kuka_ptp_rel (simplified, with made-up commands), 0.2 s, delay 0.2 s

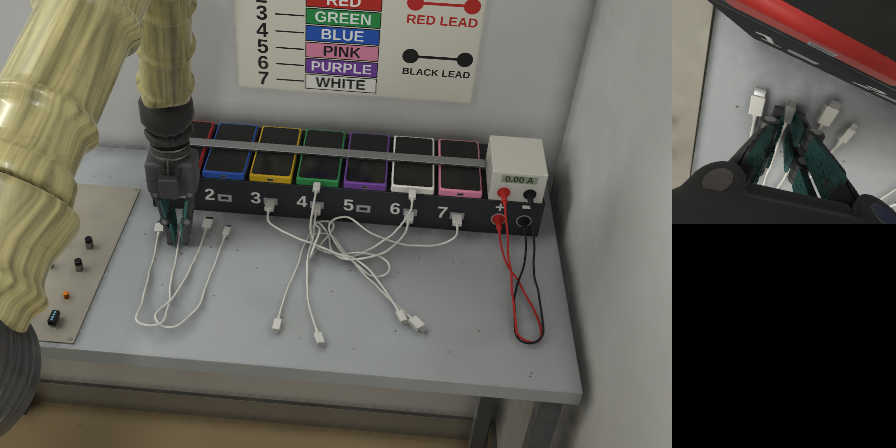R joints 119 -6 17 97 -28 -30 16, 716 -27 20, -7 -4 -100, 39 -92 1, 11. Torso joints 724. Base. Camera -232 -666 974, 72 27 -64, 37 -93 3

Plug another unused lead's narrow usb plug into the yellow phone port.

PTP_REL {A1 0.35, A2 0.16, A3 0.12, A4 0.05, A5 0.07, A6 -0.33, A7 -0.14}
GRIP(0.0)
